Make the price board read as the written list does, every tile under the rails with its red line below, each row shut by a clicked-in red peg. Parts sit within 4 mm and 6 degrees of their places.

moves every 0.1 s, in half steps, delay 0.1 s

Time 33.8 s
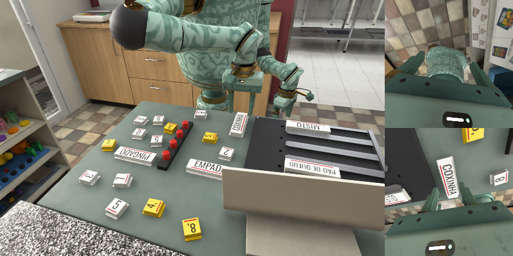C535 R532600408500600500406500533050e467527383 L588648460500600501430500428110e578599531

hold
R498514501
R497530499
R497542499
R498544501
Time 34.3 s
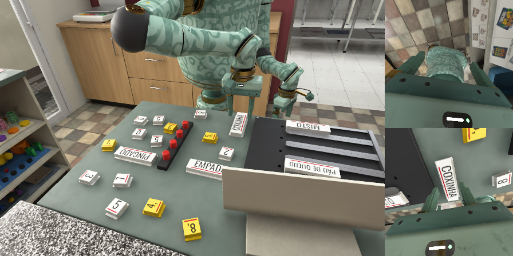C535 R532604408500600500406500534050e467528383 L588648460500600501430500428110e578599531

R499532503
R501518502500500500460
R500508500500500500460
R500504500500500500460
R500502500500500500490
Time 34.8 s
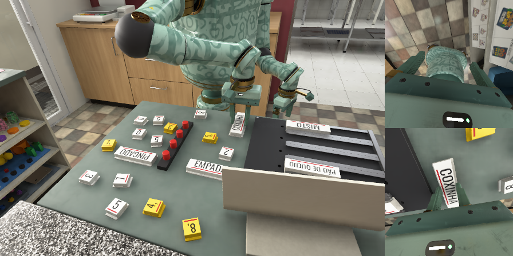C535 R532611408500600500406500533033e468531383 L588648460500600501430500428110e578599531

R500502500500500500490
R500502500500500500490
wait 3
R500484500
R500464500500498500500
R502452495500490500500
R504452485500478500500
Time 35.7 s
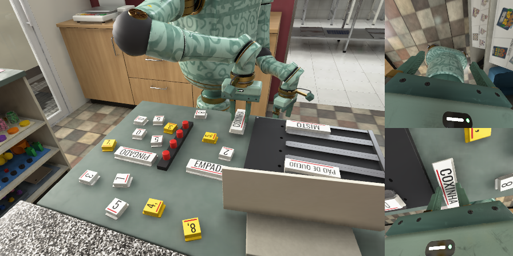C535 R532606408500600500405500532033e467530383 L588648460500600501430500428110e578599531

R507460472499460503500
R512472459499442503500
R516484449500426500500
R517494441500418500500
R518500439498412501500
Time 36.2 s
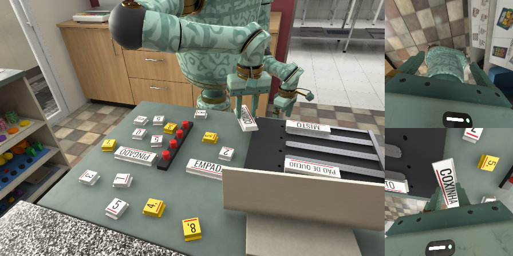C535 R535598398500600501401500484033e466526383 L588648460500600501430500428110e578599531

R520500438498412501500
R519498441498412501500e512500497
R518500443500414500500e512500497
R516504449500424500500e516504497
R513510457497438499500
